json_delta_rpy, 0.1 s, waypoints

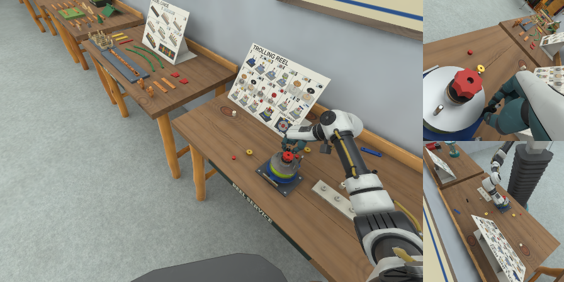R 496 -398 936, 5 5 -100, 71 70 7, 2, tips 14 35 124, 16 59 126, 6 45 62, -10 43 56, -22 42 51. Base. Camera 68 -19 1555, 64 -11 -76, -18 -98 0

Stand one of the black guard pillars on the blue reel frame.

{"arm": {"position": {"x": -0.8, "y": -2.2, "z": 26.6}, "rotation": {"roll": 0.0, "pitch": 0.2, "yaw": 0.0}, "grip": 0.13, "thumb": {"thumb_x": -0.1, "thumb_y": -7.7, "thumb_z": 0.1}, "index": {"index_x": -1.1, "index_y": 8.5, "index_z": -0.3}, "middle": {"middle_x": 0.0, "middle_y": -0.5, "middle_z": 2.5}, "ring": {"ring_x": -0.1, "ring_y": -0.9, "ring_z": 1.9}, "little": {"little_x": 1.1, "little_y": -1.8, "little_z": 1.5}}, "base": {"forward": 0.0, "left": -0.2, "turn_left": 0.0}}
